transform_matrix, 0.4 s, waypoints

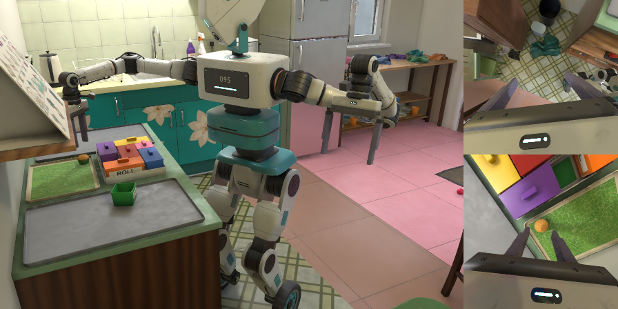R 423 -559 101, 0 0 -100, 92 38 0, 59. L 225 500 221, 26 0 -97, 0 -100 0, 128. Base. Camera 1271 870 675, -74 -56 -39, -60 80 -2
right matrix: -0.382 0.924 0.000 0.423 0.924 0.382 0.004 -0.559 0.004 0.002 -1.000 0.101; gripper: 0.059
left matrix: 0.966 0.001 0.260 0.225 0.001 -1.000 0.000 0.500 0.260 0.000 -0.966 0.221; gripper: 0.128
base: 0.000 0.000 0.000

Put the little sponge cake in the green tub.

right matrix: -0.386 0.923 0.001 0.424 0.923 0.386 0.002 -0.558 0.001 0.002 -1.000 0.053
